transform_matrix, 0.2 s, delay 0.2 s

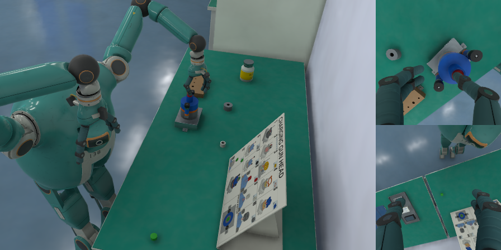R 322 -187 395, 0 0 -100, 0 100 0, 126, tips 0 -75 146, 12 74 147, -12 74 147. L 298 497 158, 5 -1 -100, -52 -85 -2, 56, tips 0 37 146, 12 -36 146, -12 -36 147. Base. Camera 867 -711 1067, -35 69 -64, 88 47 3
right matrix: -1.000 -0.001 0.004 0.322 -0.001 1.000 0.000 -0.187 -0.004 0.000 -1.000 0.395; gripper: 0.126; thumb: 0.000 -0.075 0.146; index: 0.012 0.074 0.147; middle: -0.012 0.074 0.147
left matrix: 0.852 -0.522 0.052 0.298 -0.522 -0.853 -0.012 0.497 0.051 -0.017 -0.999 0.158; gripper: 0.056; thumb: 0.000 0.037 0.146; index: 0.012 -0.036 0.146; middle: -0.012 -0.036 0.147
base: 0.000 0.000 0.000

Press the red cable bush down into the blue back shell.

right matrix: -1.000 -0.001 0.004 0.322 -0.001 1.000 -0.001 -0.187 -0.004 -0.001 -1.000 0.395
left matrix: 0.853 -0.522 0.004 0.298 -0.522 -0.853 -0.011 0.498 0.009 0.007 -1.000 0.156; gripper: 0.055; thumb: 0.000 0.036 0.146; index: 0.012 -0.036 0.147; middle: -0.012 -0.035 0.146
